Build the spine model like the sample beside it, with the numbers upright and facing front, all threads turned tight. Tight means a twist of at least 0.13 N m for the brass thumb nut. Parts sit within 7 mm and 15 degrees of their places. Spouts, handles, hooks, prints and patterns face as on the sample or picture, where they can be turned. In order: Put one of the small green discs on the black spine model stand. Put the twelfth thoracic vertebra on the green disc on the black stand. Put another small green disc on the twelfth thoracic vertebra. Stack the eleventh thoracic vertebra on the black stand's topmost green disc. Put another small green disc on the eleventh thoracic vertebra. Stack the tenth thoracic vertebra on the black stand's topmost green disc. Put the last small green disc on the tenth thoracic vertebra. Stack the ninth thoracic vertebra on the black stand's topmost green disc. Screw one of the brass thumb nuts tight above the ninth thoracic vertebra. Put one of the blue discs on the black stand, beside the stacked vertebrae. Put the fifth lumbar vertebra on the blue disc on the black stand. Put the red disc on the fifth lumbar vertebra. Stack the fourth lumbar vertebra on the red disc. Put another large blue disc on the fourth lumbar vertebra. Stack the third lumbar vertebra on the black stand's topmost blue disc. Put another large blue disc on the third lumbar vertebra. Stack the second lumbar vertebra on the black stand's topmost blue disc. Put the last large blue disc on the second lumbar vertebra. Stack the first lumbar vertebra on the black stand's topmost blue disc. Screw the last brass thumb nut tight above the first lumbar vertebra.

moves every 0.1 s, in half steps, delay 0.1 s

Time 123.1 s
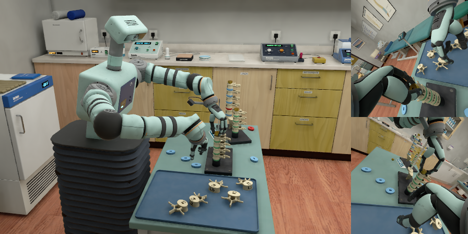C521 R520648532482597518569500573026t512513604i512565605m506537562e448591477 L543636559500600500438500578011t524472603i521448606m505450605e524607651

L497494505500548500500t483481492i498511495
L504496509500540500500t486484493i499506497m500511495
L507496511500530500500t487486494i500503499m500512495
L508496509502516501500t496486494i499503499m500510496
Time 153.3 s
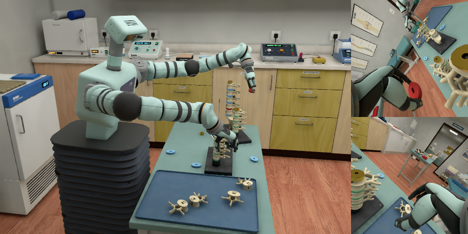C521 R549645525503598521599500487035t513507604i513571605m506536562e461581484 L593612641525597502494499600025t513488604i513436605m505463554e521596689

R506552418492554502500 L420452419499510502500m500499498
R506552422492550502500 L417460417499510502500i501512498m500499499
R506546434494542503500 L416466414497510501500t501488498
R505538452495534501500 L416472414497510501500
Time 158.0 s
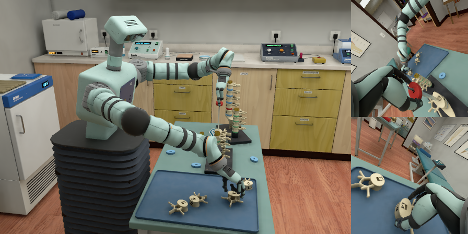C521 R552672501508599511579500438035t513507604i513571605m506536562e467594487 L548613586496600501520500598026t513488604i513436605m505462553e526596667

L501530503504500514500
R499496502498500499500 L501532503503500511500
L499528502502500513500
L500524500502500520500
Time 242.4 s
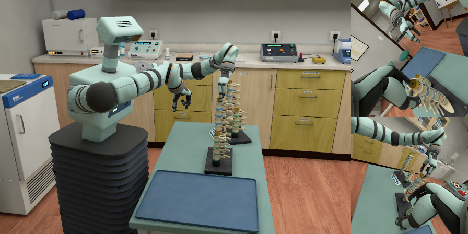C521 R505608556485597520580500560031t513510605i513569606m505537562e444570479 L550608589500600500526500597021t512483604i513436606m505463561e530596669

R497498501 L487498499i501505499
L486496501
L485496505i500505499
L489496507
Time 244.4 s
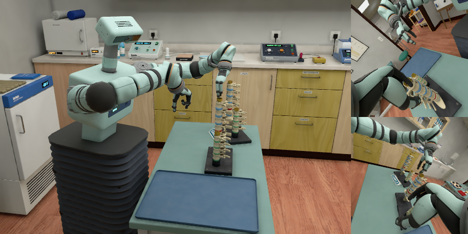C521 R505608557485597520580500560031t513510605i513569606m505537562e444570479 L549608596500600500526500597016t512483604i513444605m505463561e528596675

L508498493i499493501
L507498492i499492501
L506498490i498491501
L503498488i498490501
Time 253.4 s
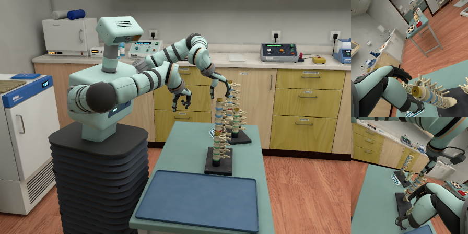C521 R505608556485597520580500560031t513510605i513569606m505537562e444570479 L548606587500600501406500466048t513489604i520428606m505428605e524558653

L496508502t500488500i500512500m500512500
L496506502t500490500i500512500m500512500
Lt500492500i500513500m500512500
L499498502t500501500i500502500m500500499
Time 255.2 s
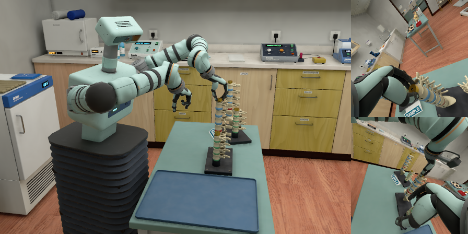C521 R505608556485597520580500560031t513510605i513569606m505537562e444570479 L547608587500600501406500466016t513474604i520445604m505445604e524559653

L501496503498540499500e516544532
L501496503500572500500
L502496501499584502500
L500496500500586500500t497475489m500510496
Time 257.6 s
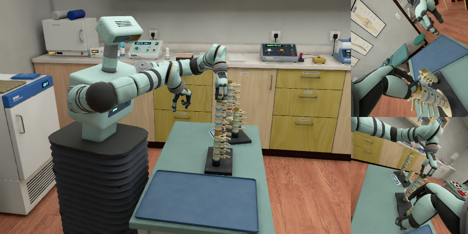C521 R505608556485597520580500560031t513510605i513569606m505537562e444570479 L549608587501600501484499599000t533460599i522444606m503457602e528591675

L497498501
hold
Lt485483493i496520493m501505497
hold
Lt486484493m500505497
Lt483493498i496513496m500499499
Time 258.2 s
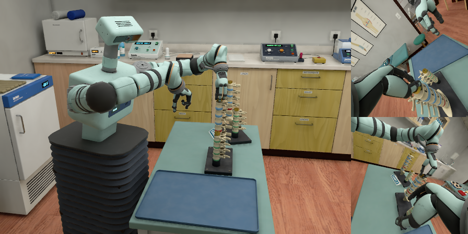C521 R505608556485597520580500560031t513510605i513569606m505537562e444570479 L549608587501600501484499599000t533460600i524445606m504458602e528591675

Lt482510503i496502498m501488502
Lt480522505i498494499m501482503
R497496501 L497498501t478526505i498494499m501480503
Lt475530505i499494499m501478503
Lt476531503i499497500m501490501
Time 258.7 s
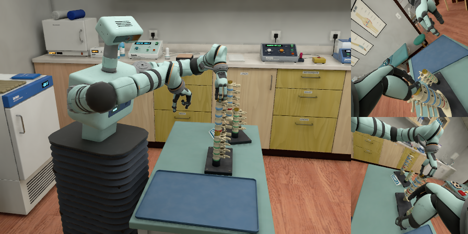C521 R505608556485597521580500560031t513510605i513569606m505537562e444570479 L548608586501600501484499599012t528465600i521440605m505442605e528591674

Lt478531502m501498500
Lt476532500m500503500
Lt474533500
Lt474527497
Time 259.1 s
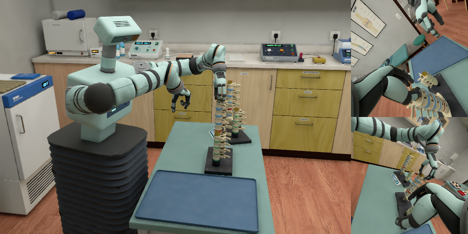C521 R505608556485597521580500560031t513510605i513569606m505537562e445570479 L548608586501600501484499599038t513488604i520438605m505437605e528592675

Lt501496501
Lt511485503
Lt513482503
hold
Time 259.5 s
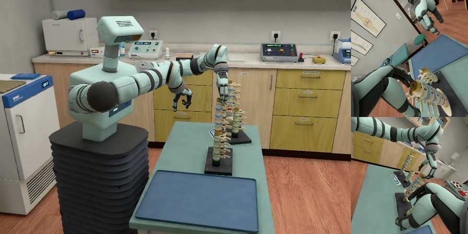C521 R505608556485597520580500560031t513510605i513569606m505537562e444570479 L549608587501600501484499599041t507491604i520438605m505438605e528591675

Lt504494500
Lt502498500
L501498503
hold
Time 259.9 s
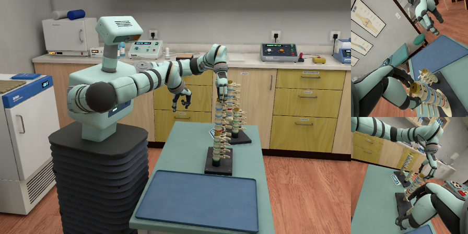C521 R505608556485597520580500560031t513510605i513569606m505537562e444570479 L549608587501600501484499599033t513483604i520438605m505438605e528592675

hold
L496496500499494502500
L493496500499468502500
L488496500500442500500
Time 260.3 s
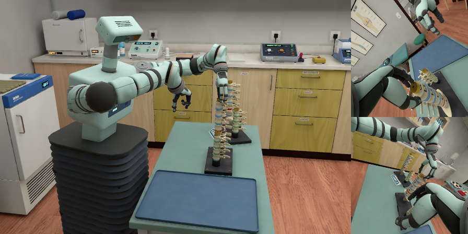C521 R505608556485597520580500560031t513510605i513569606m505537562e444570479 L549608587500600501479499598033t513483604i520438605m505438605e527590676

L488494500498430499500
L491494499498426499500
L492494498499426502500
L494494499499426502500
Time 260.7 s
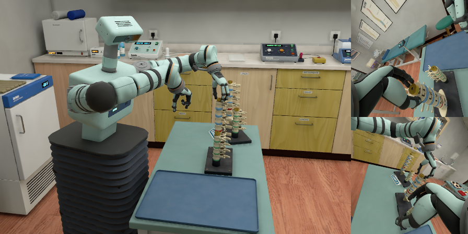C521 R505608556485597520580500560031t513510605i513569606m505537562e444570479 L548608587500600501432500573033t513483604i520438605m505438605e527582675

L494496499500426500500
L494496499500432500500
L494494499498458499500
hold
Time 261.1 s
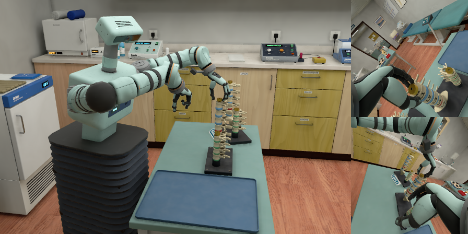C521 R505608556485597520580500560031t513510605i513569606m505537562e444570479 L547608587500600500405500530033t513483604i520438605m505438605e527573668

hold
hold
hold
hold
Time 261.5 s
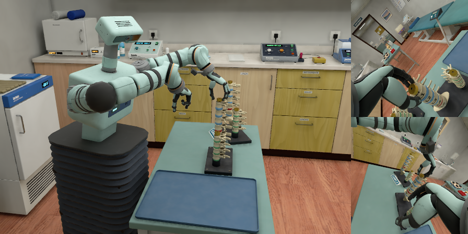C521 R505608556485597520580500560031t513510605i513569606m505537562e444570479 L547608587500600500404500528033t513483604i520438605m505438605e527573668

L497496498
hold
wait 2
L499498502t500495500i500505500m500505500
L503500502t500489500i500511500m500511500
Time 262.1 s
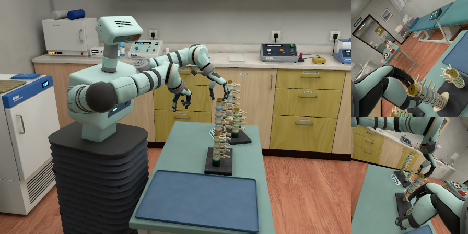C521 R505608556485597520580500560031t513510605i513569606m505537562e444570479 L547608587500600500404500528031t513483604i520439605m505439605e527573668

L505500503500502500500t500496500i500502500m500501500
Lt501488497i499505499m500505498
Lt502479492i498508497m500508496
Lt503472487i498513495m500512494
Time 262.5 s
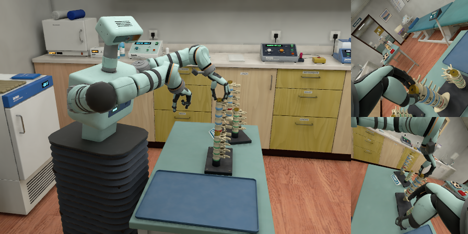C521 R505608556485597520580500560031t513510605i513569606m505537562e444570479 L547608587500600500404500529018t513475604i520444605m505444604e527573668

Lt501481493i499509497m500508497
Lt501479492i499512496m499511496
L499496502500518500500t501476490i498513496m499512496
L497496501500548500500t502473488i498515495m499513495
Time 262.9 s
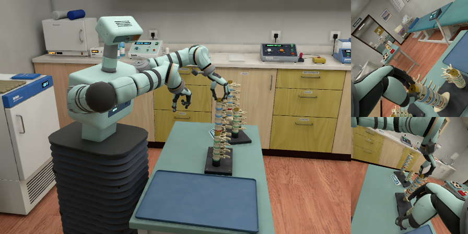C521 R505608556485597520580500560031t513510605i513569606m505537562e444570479 L547608587500600500406500534016t514474604i520445605m505446604e527574670

L497496501500568500500e500552535
L499496502500572500500t500473488
L499496502500570500500
L497496498500566500500t495480492i498511497m501507497
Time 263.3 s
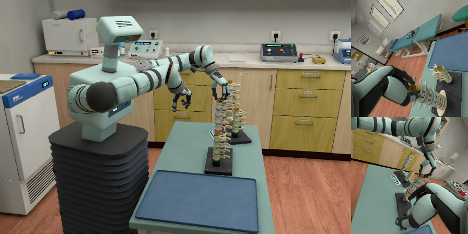C521 R505608557485597520580500560031t513510605i513569606m505537562e444570479 L548608587499600500435500576014t520473603i520445605m503448604e527584676

L495496497500562500500t493480492i498512496
L493496496500558500500t491478490i498515495m502507497
L493496496500546500500t490475488i498517494m502508496
L490496497500528500500t488475488
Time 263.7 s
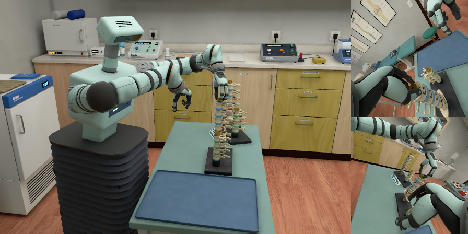C521 R506608557485597520580500560031t513510605i513569606m505537562e444570479 L549608587500600500471500596012t524471603i520443605m503450603e527589677

L489496496500516500500t486476488
L489496496500514500500t484476489i498518494
L489496496502514501500
L489496496502514501500t482476488
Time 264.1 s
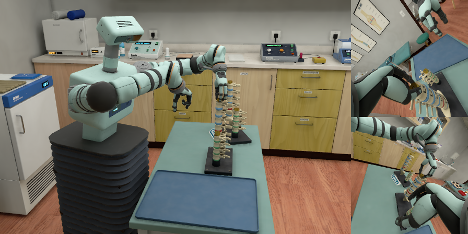C521 R506608557485597520580500560031t513510605i513569606m505537562e444570479 L549608588500600499480501598013t519472604i521443606m504450603e527590676

L487496495502512501500
L492494498500496500500t499475489i496522493m500509497
Lt512484493i496518494m500509496
Lt512489496
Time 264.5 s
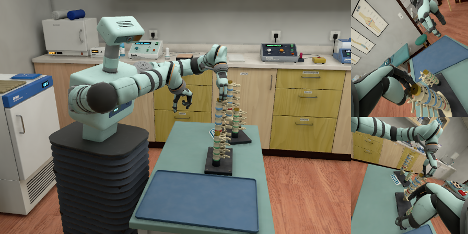C521 R505608556485597521580500560031t513510605i513569606m505537562e444570478 L549608586500600499480501598000t504455596i520449605m506451604e527590676

L495498509t511490496i497516494m499513494
hold
Lt510489495
L495496504500500500500t509493497i498516494m498512495
Lt510492497m498513495
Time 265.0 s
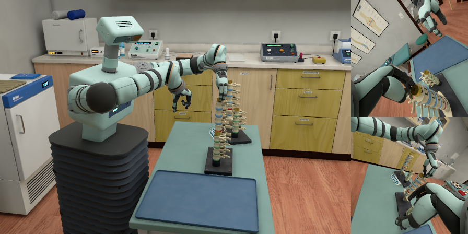C521 R505608556485597521580500560031t513510605i513569606m505537562e444570478 L549607586500600499481501598000t505454597i520449605m507451604e527591676

hold
L496498507m498513494
Lt509492497i497515495m498512494
Lt508502501i498507497m499505497
Lt505518505i500496499m500494499
Lt505528506i500490499m500487500
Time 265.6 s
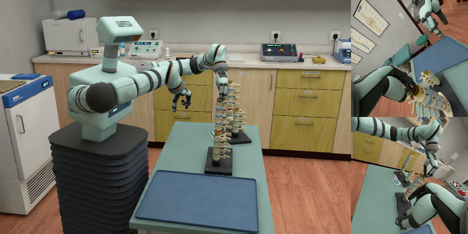C521 R505608556485597521580500560031t513510605i513569606m505537562e444570479 L549607586500600498481502598000t506455597i520448605m507450605e527591676

Lt505531507i500489500
Lt508532506m499492500
Lt510529504i500497500m499497500
Lt507513501
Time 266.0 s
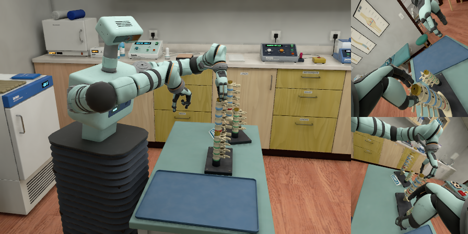C521 R505608557485597520580500560031t513510605i513569606m505537562e444570479 L549607587500600498481502598036t512487604i520438605m506438605e527591676

Lt501498500
Lt498492500
hold
Lt499495500
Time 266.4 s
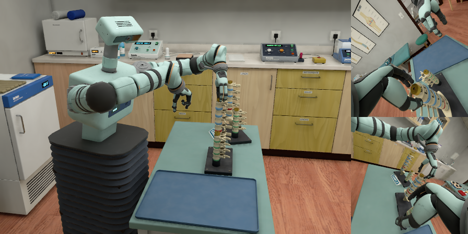C521 R505608556485597520580500560031t513510605i513569606m505537562e444570479 L549608587500600499481501598034t513485604i520438605m506438605e527591676

hold
hold
L498484508503498499500t500502500i500498500m500498500
L495472520505494496500t500504500i500496500m500496500
L496474546505486491500
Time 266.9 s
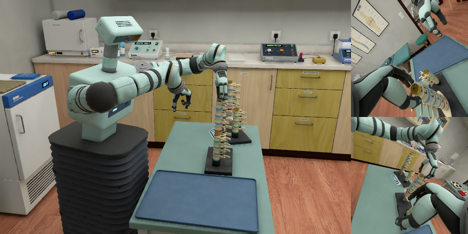C521 R505608556485597520580500560031t513510605i513569606m505537562e444570479 L549606588501600500479500598034t513484604i520438605m506437605e527588677

L499484573504476489500
L499500594504468489500
L498512603504464489500
L494516589506466490500
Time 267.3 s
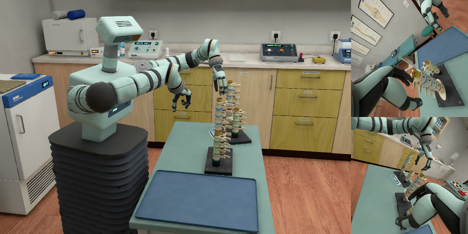C521 R505608556485597520580500560031t513510605i513569606m505537562e444570479 L549604605509600504460500592040t513487604i520435605m506434605e516583695

L491514567508470491500
L494508543506476494500
L495504525503484495500
hold
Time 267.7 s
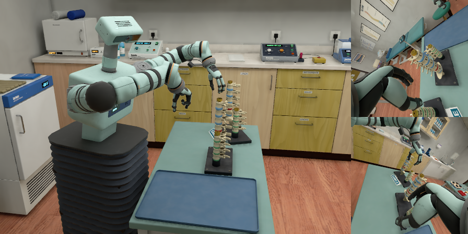C521 R505608556485597520580500560031t513510605i513569606m505537562e444570479 L548608619514599510442500581040t513487604i520435605m506434605e508579703

hold
hold
hold
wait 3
L499490490500494500500t500498500
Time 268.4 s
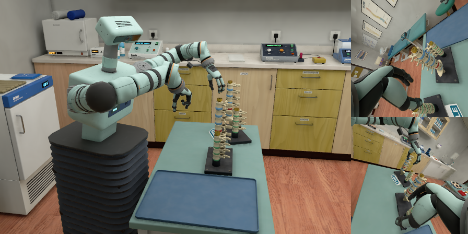C521 R505608556485597520580500560031t513510605i513569606m505537562e444570479 L548608620514598511441500580040t513487604i520435605m506434605e507579703

L498480476499486502500t500493499i499503500m500502500
L498472460497476505500t500497500i500502500
L497470445494468506500t500496500
L498470432492460507500t500491499i500505500m500505499
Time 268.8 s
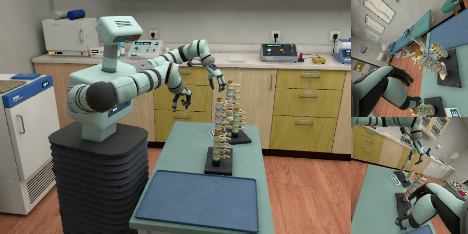C521 R505608557485597520580500560031t513510605i513569606m505537562e444570479 L548604613510599511430499571034t513483604i520436605m506436605e516579694

L496476424490454506500t500499500i500501500m500501500
L496486424490452506500t500503500
L496494428491456504500
L495500441490462501500
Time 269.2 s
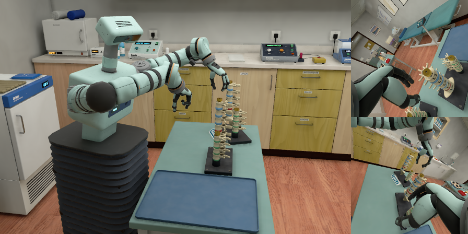C521 R505608556485597520580500560031t513510605i513569606m505537562e444570479 L548600594501600506408499540032t513482604i520438605m506437605e525573675

L496506456490470501500
L496508470495480501500
L498508483496488500500
hold
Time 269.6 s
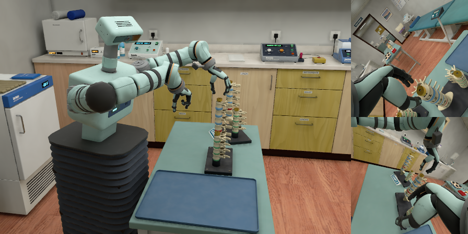C521 R505608556485597520580500560031t513510605i513569606m505537562e444570479 L548602587500600502403500524034t513484604i520438605m506437605e527571666

hold
L497496501
hold
L497500501
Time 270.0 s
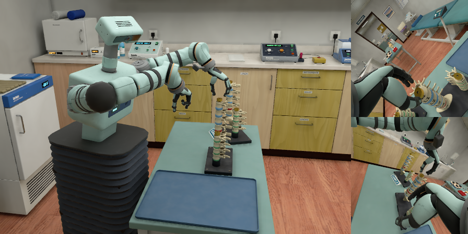C521 R505608556485597520580500560031t513510605i513569606m505537562e444570479 L548603587500600500403500523034t513484604i520438605m506437605e527572666

L497508501
L496518502
L496518502
L497514501
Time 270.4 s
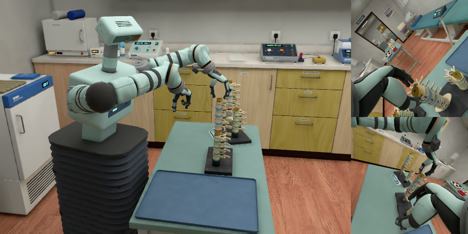C521 R505608556485597520580500560031t513510605i513569606m505537562e444570479 L548606587500600500403500523034t513484604i520438605m506437605e527573666

L497508501
hold
L497500501
hold
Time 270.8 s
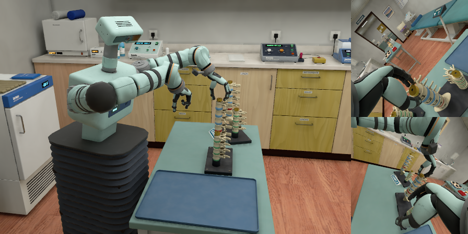C521 R505608556485597520580500560031t513510605i513569606m505537562e444570479 L547608587500600500403500523034t513484604i520438605m506437605e528574666

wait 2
L499496502t500495500i500505500m500505500
L498494503499500502500t500490500i500510500m500510500
L498496503t500489500i500511500m500511500
Lt500498500i500501500m500501500
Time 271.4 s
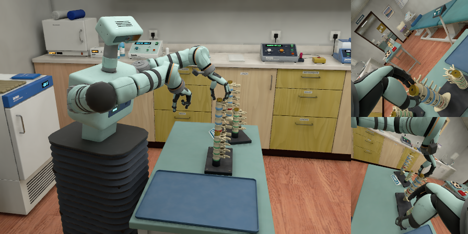C521 R505608556485597520580500560031t513510605i513569606m505537562e444570479 L548608587500600500403500523022t513478604i520443605m506443605e528574667

Lt501489497i499504498m499504498
Lt502477491i498510496m499509495
Lt503471487i498514495m499513494
Lt503473488
Lt502473488i498515495m500514495
L500496500
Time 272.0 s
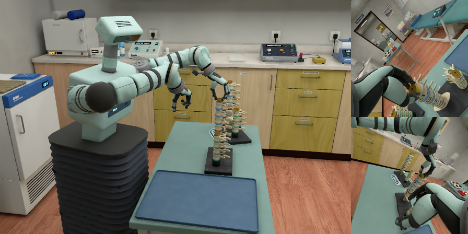C521 R505608556485597520580500560031t513510605i513569606m505537562e444570479 L548608587500600500403500523016t514475604i521446605m505446605e528574667

Lt502473488
Lt502472487m499513494
L498496499500504500500
L498496499500514500500
L499496502500526500500
L499496502500534500500
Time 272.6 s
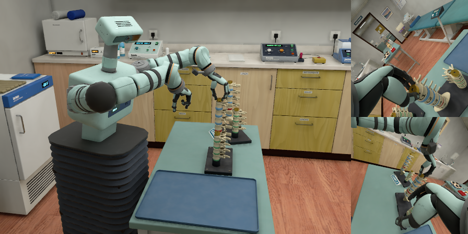C521 R505608556485597520580500560031t513510605i513569606m505537562e444570479 L548608587500600500405500530016t514475604i520446605m504447605e528576669

L497496501500536500500
L498496499500536500500
L497496498500536500500t498472487e502534513
L497496498500536500500
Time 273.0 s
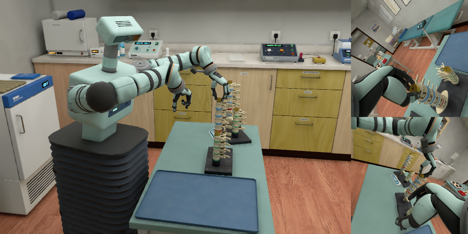C521 R505608557485597520580500560031t513510605i513569606m505537562e444570479 L548608587500600501416499555015t517474604i520445605m504448604e527582673

L495496497500534500500
L496496495500530500500t496473487i497517494m501509495
L496496495499526502500
L493496496499520502500
